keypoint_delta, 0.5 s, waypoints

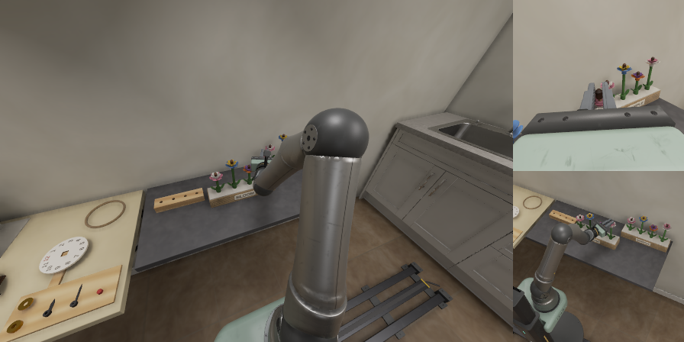R 39 430 668, 6 0 100, 100 1 -6, 13. Base. Camera 665, 0 63 78, 100 0 0

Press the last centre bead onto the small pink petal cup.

R500506500507500500494500501
